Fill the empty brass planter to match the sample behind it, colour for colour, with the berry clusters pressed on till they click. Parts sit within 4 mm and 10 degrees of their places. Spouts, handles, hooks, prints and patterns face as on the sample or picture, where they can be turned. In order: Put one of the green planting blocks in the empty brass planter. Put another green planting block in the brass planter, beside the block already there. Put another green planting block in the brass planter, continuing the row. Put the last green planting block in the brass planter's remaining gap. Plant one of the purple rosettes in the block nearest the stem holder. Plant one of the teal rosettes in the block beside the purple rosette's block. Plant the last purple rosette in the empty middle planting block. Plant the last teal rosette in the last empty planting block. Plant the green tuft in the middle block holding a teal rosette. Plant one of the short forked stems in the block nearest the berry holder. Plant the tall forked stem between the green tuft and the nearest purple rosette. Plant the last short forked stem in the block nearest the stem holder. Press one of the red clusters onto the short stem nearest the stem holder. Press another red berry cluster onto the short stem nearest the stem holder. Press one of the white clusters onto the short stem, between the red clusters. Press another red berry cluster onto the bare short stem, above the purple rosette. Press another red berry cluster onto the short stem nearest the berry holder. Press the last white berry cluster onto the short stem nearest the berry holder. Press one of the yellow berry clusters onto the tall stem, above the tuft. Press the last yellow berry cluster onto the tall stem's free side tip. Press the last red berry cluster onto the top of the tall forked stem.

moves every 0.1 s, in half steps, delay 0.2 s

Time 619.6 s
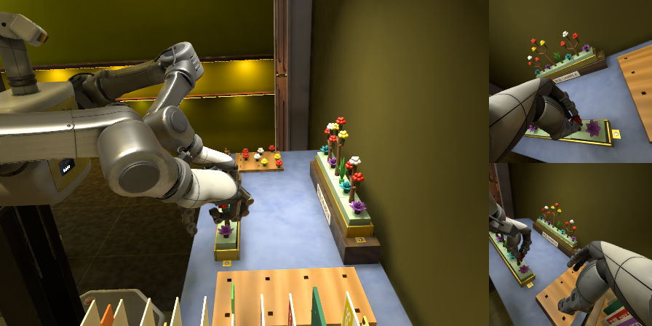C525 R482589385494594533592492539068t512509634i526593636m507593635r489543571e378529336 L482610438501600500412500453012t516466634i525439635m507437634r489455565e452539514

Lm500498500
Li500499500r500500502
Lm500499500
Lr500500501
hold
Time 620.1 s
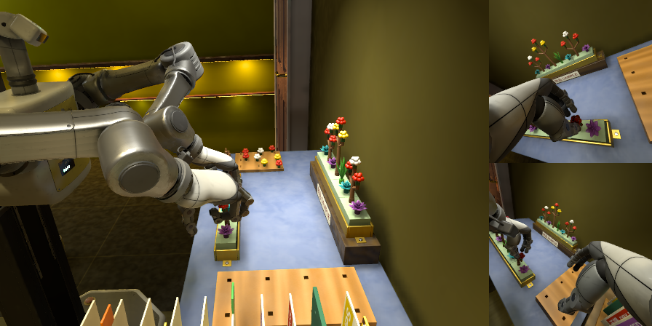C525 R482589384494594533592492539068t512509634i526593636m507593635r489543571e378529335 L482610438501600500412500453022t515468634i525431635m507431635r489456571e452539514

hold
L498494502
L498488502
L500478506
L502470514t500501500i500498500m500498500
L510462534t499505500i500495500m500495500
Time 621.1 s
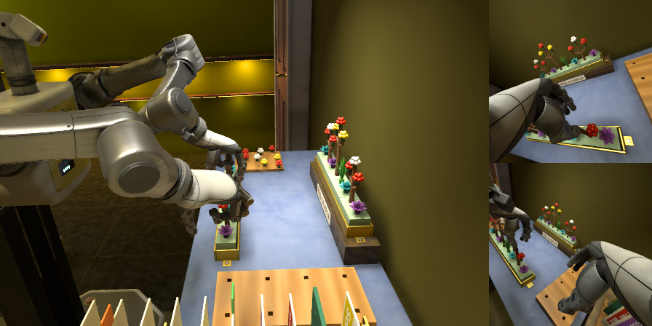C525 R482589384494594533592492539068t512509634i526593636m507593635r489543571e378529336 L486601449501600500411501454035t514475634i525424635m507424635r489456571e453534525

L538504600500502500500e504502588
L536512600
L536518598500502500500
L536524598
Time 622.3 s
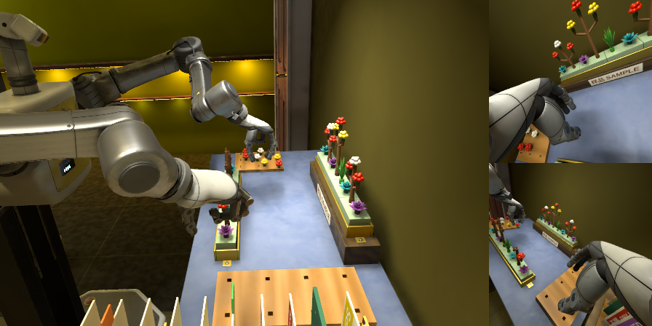C525 R482589385494594533592492539068t512509634i526593636m507593635r489543571e378530335 L510614510500600500409500458036t514475634i525423636m507423635r489456571e448542578

L534538594500502498500e478526552
L534540596500502498500e478526548
L534538594e478526544
L534536592500502498500e480526538
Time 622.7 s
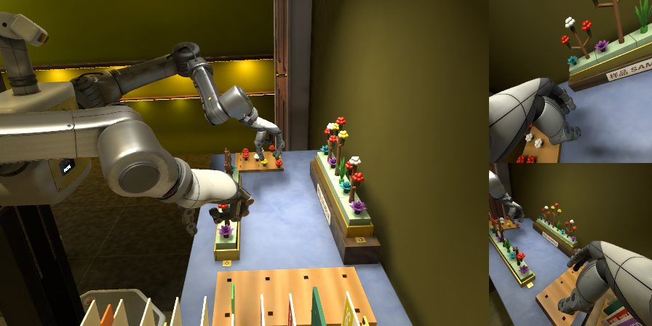C525 R482589385494594533592492539068t512509634i526593636m507593635r489543571e378530335 L517622528500600500409500459036t514475634i525423636m507423635r489456571e444546587

L532534586e482522532
L526530574498502500500
L520522560
L512514538
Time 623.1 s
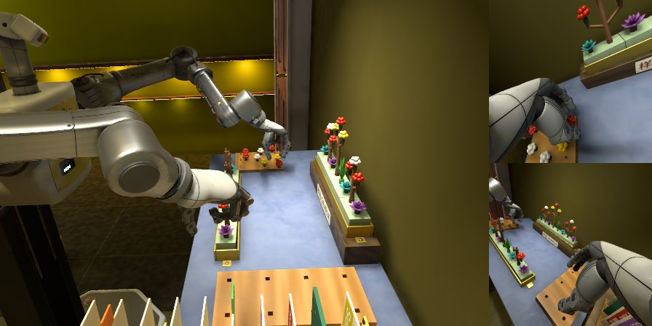C525 R482589385494594533592492539068t512509634i526593636m507593635r489543571e378530335 L525630548500600500408500461036t514475634i525423636m507423635r489456571e439552597

L506508520
L502504508
hold
hold
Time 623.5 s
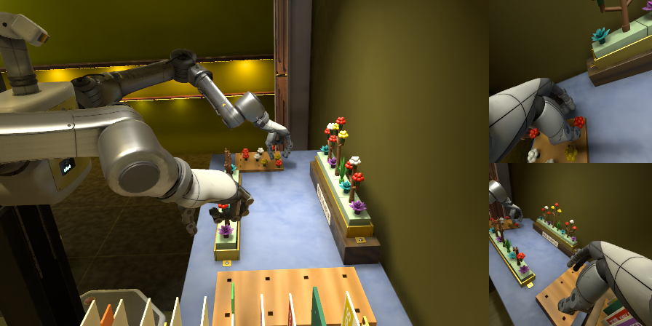C525 R482589385494594533592492539068t512509634i526593636m507593635r489543571e378530335 L527633553500600500408500461036t514475634i525423636m507423635r489456571e438554599

hold
hold
hold
L498500500
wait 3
L498506500500502498500
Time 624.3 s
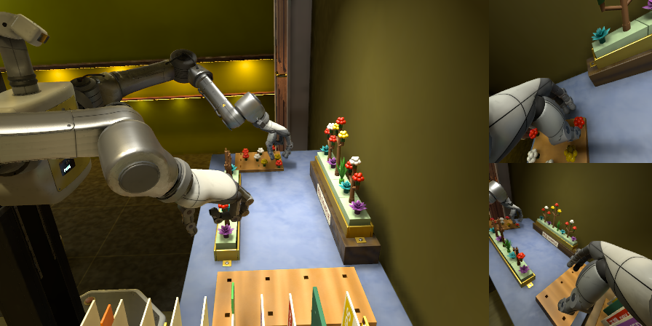C525 R482589385494594533592492539068t512509634i526593636m507593635r489543571e378530335 L527633553500600500408500461036t514475634i525423636m507423635r489456571e438554599

L498516500
L498528500500502500500
L498532502
L498526502
L498514500
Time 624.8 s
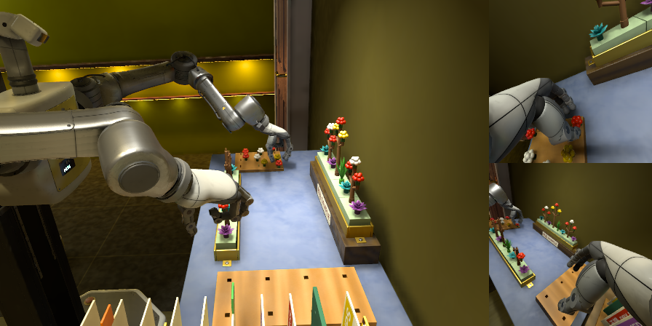C525 R482589385494594533592492539068t512509634i526593636m507593635r489543571e378530335 L527638553500600500407500462036t514475634i525423636m507423635r489456571e438557599

L498506500
hold
hold
Lt501497500i500502500m500502500
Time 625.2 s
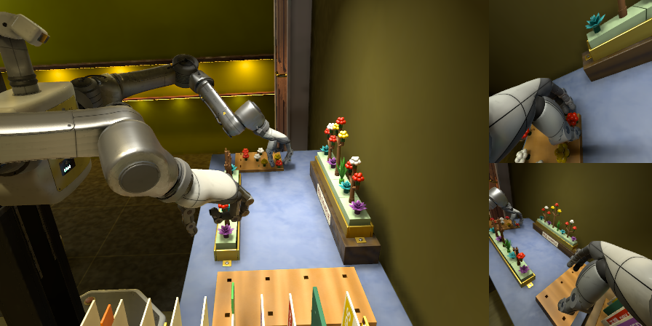C525 R482589385494594533592492539068t512509634i526593636m507593635r489543571e378530335 L527641553500600500407500462036t514475634i525423636m507423635r489456571e439559598

Lt501494500i500505500m500505500
Lt501494500i500505500
Lt501495500i500505500m500505500
Lt501496500i500505500m500505500
Lt501496500i500505500m500505500
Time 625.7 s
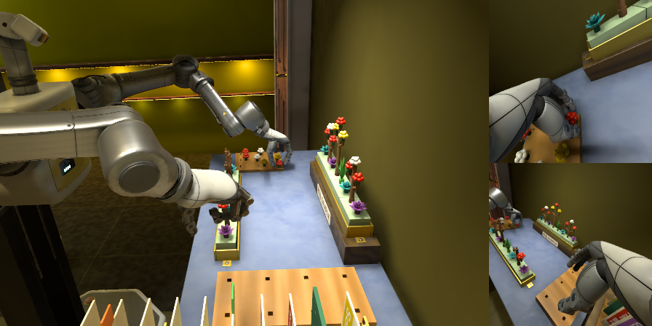C525 R482589385494594533592492539068t512509634i526593636m507593635r489543571e378530335 L527641553500600500407500462026t515470634i525428636m507428635r489456571e439559599

Lt500501500i500506500m500500499
Lt500496499i500502499m500501499
Lt501492498m500502499r500500497
Lt501493498
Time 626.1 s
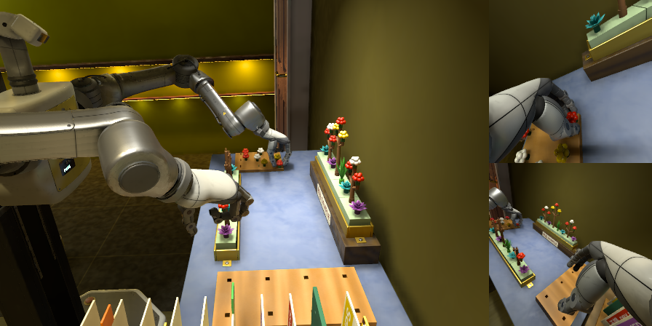C525 R482589385494594533592492539068t512509634i526593636m507593635r489543571e378530335 L527641553500600500407500462022t515469635i526432636m507431635r489456571e439559599

Lr500500497
Lt500496499i499503499m500503499r500500497
Lr500499497
hold
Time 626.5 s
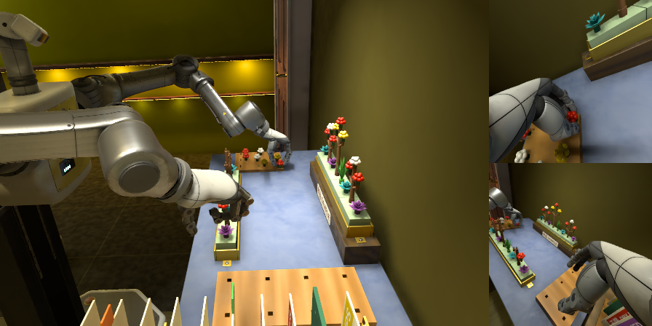C525 R482589385494594533592492539068t512509634i526593636m507593635r489543571e378530335 L527641553500600500407500462020t516467634i526431635m507430635r489456568e439559599

L498494500
L498490500
L496482498
L492474492e502480494
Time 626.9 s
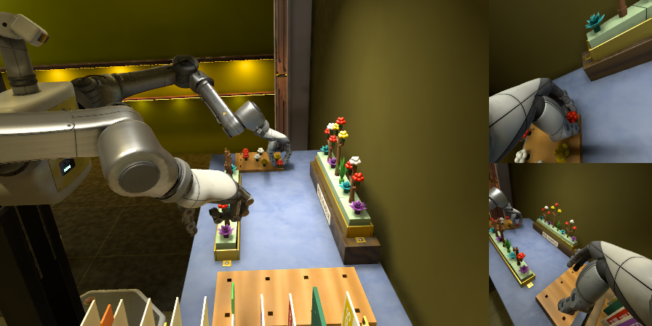C525 R482589385494594533592492539068t512509634i526593636m507593635r489543571e378530335 L527641553500600500407500462021t516468634i525432635m507431635r489455565e439559599

L484464472
L476454452500498500500
L466450432502496500500
L460450420t500495499m500503499
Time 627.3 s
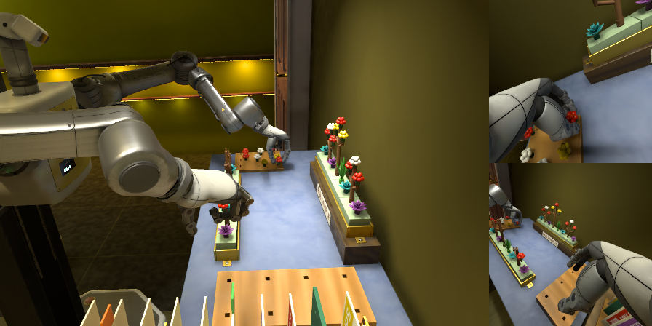C525 R482589385494594533592492539068t512509634i526593636m507593635r489543571e378530335 L525635549500600500407500462021t516468634i525432635m507431635r489455565e439554597

L458452414500496500500t500494499r500500499e522472460
L456454412500496502500e524470454
L456454410500496502500e526472448
L456456412r500499499e526476446
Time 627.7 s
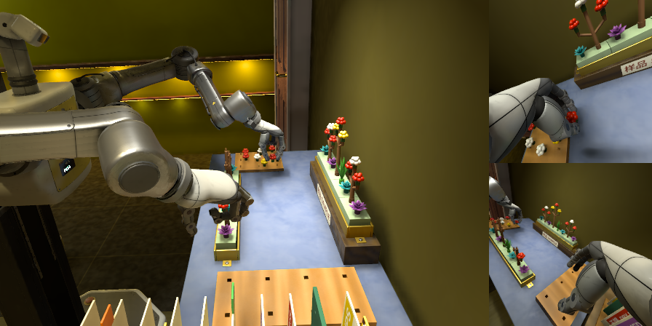C525 R482589385494594533592492539068t512509634i526593636m507593635r489543571e378530335 L519626534501600500408501460020t516468634i525432635m507431635r489455565e441550593

L456460412500498502500e526478442
L456462412500496502500e526478436
L456462410e524476432
L456462410500496500500e522474426
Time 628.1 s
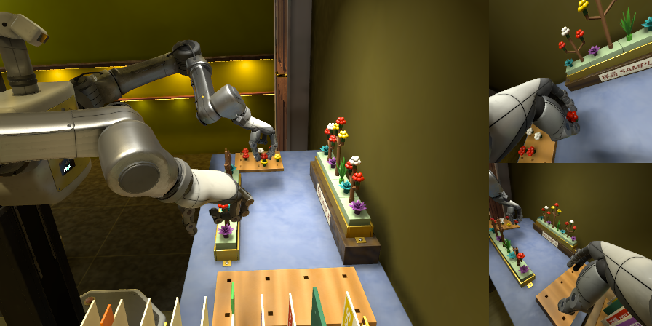C525 R482589384494594533592492539068t512509634i526593636m507593635r489543571e378530335 L510617515500600500409501458020t516468634i525432635m507431635r489455564e446544582

L454466410
L454470408500496500500
L454472408
L454476408500496502500
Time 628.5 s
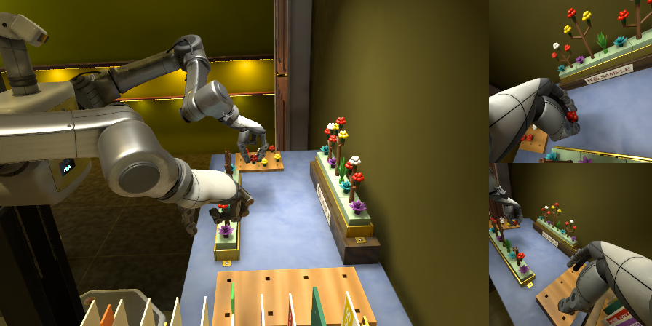C525 R482589384494594533592492539068t512509634i526593636m507593635r489543571e378530335 L500609493501600501411501455020t516468634i525432635m507431635r489454564e452537564

L454480408e510486406
L454486406500496500500e506488404
L456494412e504498408
L460504422500498500500e502506416
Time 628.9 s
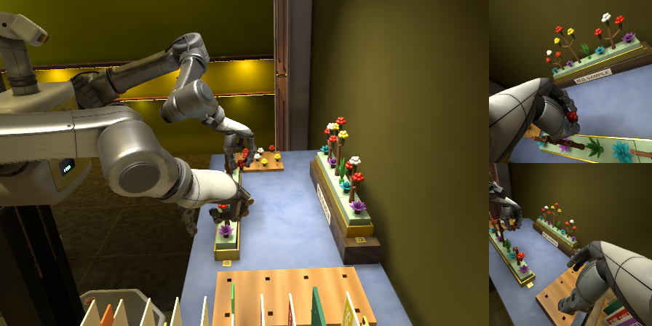C525 R482589385494594533592492539068t512509634i526593636m507593635r489543571e378530335 L491605476500600501412500453020t516468634i525432635m507431635r489454564e454535550

L470512442
L478518460500498500500
L486518478
L492514492
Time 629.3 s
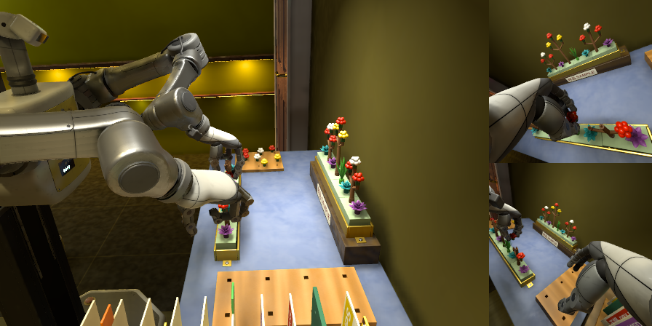C525 R482589384494594533592492539068t512509634i526593636m507593635r489543571e378530335 L483606458500600502413501451020t516468634i525432635m507431635r489454564e454536531

L498508500
hold
hold
L498498502
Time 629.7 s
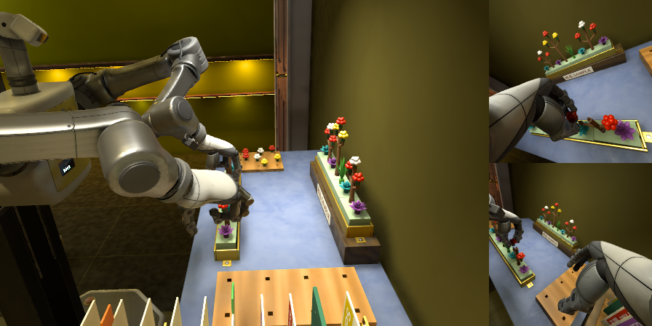C525 R482589385494594533592492539068t512509634i526593636m507593635r489543571e378530335 L482609455500600502413501451020t516468634i525432635m507431635r489454564e454537529

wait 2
L496500502t500494499m500504499
L496502500
L496506500
L496510500
L498510502
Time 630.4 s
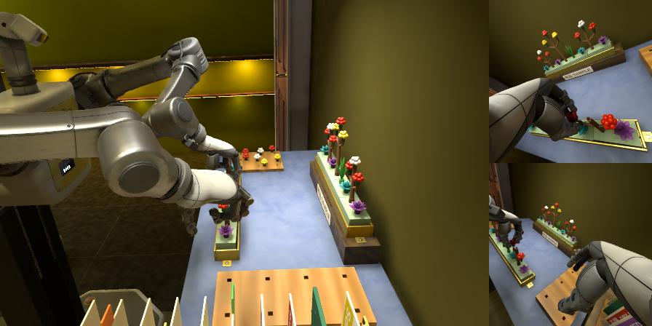C525 R482589384494594533592492539068t512509634i526593636m507593635r489543571e378530335 L482609455500600502413501451020t516468635i525432635m507431635r489454564e455538529

L498508504
hold
hold
hold
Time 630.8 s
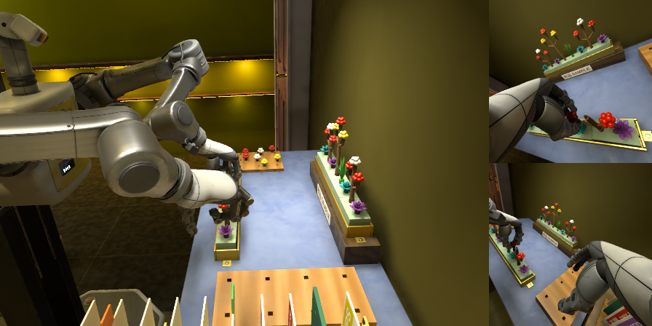C525 R482589384494594533592492539068t512509634i526593636m507593635r489543571e378530335 L482612455500600502413501451020t516468635i525432635m507431635r489454564e455539529

L498502504500506502500t501486496i499506499m499507497
L496506504500512502500t501486496
L496504504498510502500t500496499i500502499m500502499
Lt500501500i500500499m501499500
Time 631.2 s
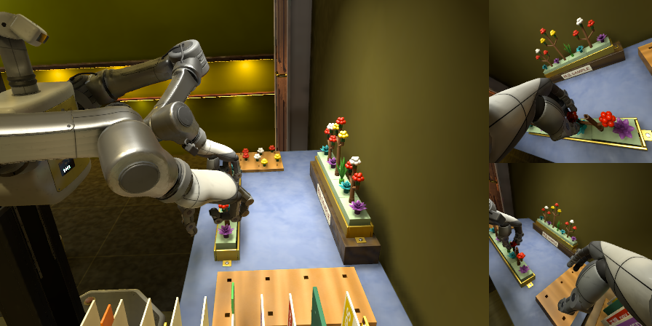C525 R482589384494594533592492539068t512509634i526593636m507593635r489543571e378530335 L482612455499600502412500453019t516467634i525432635m507432635r489454564e455540530

Lt500502500i500499499
Li500499500m500499500
Lt500501500i500498500m500499500
Lt500502500i500497500m500497500
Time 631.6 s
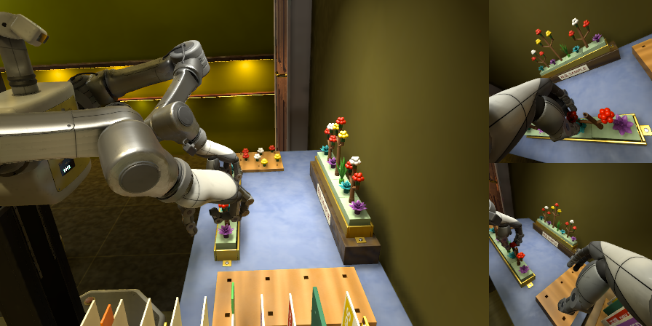C525 R482589385494594533592492539068t512509634i526593636m507593635r489543571e378530335 L481613456498600501410499456023t515469635i526431635m507430635r489454564e455540531

hold
L498496504i500500501m500499500r500501503
L500486504498494498500r500502505
L502478506498488496500t500499500m500501500r500501505
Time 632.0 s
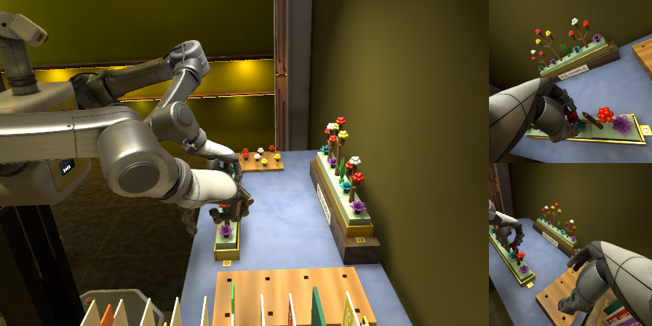C525 R482589384494594533592492539068t512509634i526593636m507593635r489543571e378530335 L481613456498600501410499456027t515471634i526428635m507427635r489455564e455540531

L502482504498490498500r500501504
hold
hold
Lt500498500i500503500m500501501r500500501
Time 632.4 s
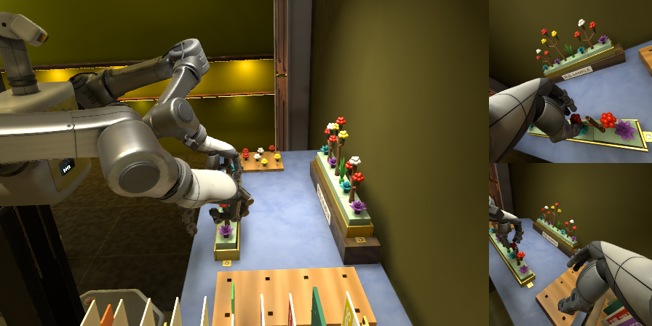C525 R482589384494594533592492539068t512509634i526593636m507593635r489543571e378530335 L482610456500600500413500451026t515470634i526429636m507428635r489456570e455539531

Lt501495500i500504500m500504501
Lt500498500i500502500m499500500
Lt501493499i499504499m499503499r500500499
Lt500499500i500501500r500500501
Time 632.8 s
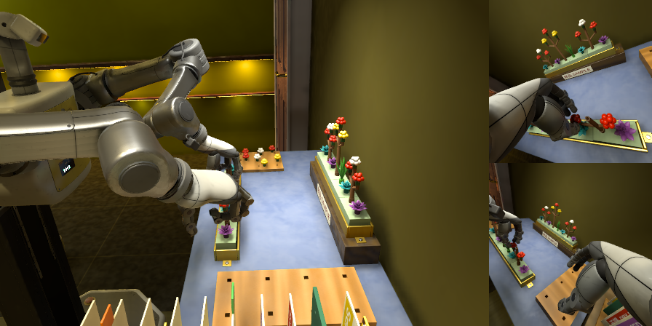C525 R482589384494594533592492539068t512509634i526593636m507593635r489543571e378530335 L482610456500600500413499451020t516467634i526432636m507431636r489457571e455539531

Lm500503500r500500501
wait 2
Lr500500499
Lt500498500i500503500m500502500
Lt501495500i500506500m500505500
Lt501495500i500506500
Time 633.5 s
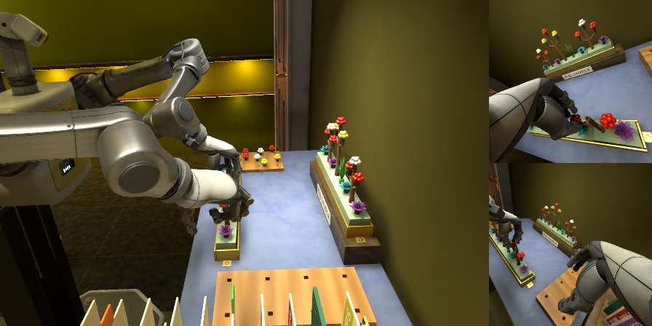C525 R482589384494594533592492539068t512509634i526593636m507593635r489543571e378530335 L482610456500600500413499451016t516466634i526433636m506433635r489457571e455539531

Lt501495500i500507500m500505500
Lt500497499i500503499m500501499
Lt501494498i499503498m500502498r500500498
L498500502i499501499r500500497
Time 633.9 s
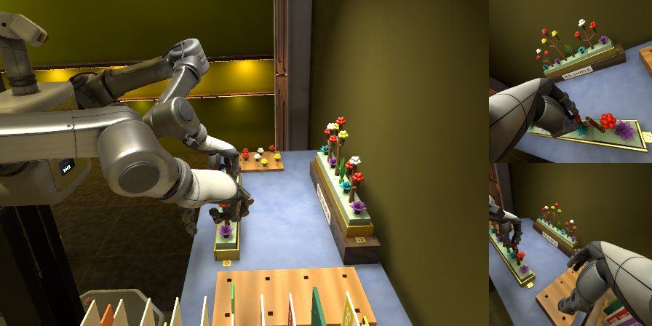C525 R482589385494594533592492539068t512509634i526593636m507593635r489543571e378530335 L482610456500600500413499451009t516463635i526439637m506437636r489457571e455539531

L498502504500502500500t501493498i499503499m500504499r500500497
L498504506500504500500r500500497
L498508508500504500500t500494499r500499497
L498514508500504500500
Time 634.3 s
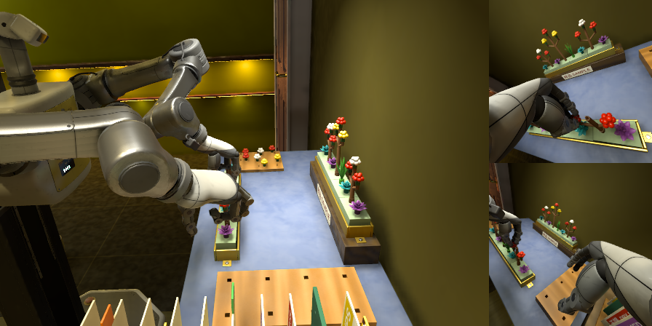C525 R482589384494594533592492539068t512509634i526593636m507593635r489543571e378530335 L482610456500600500413500451006t517461634i526440636m506438635r489457568e455539531

L498520506
L498524504
L498528502
L498530500
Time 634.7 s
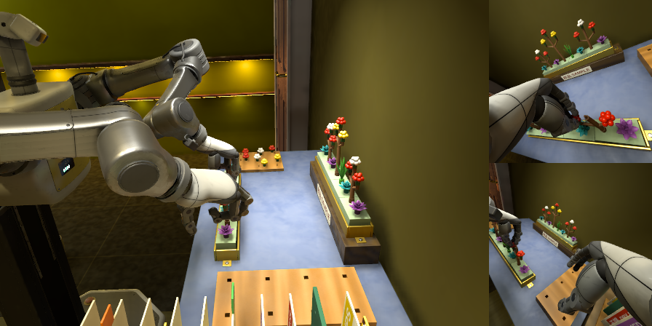C525 R481589385494594533592492539068t512509634i526593636m507593635r489543571e378529336 L482611457500600500412500453006t517461635i526440635m506437635r489456565e455539533

hold
L498530502500500502500
hold
hold
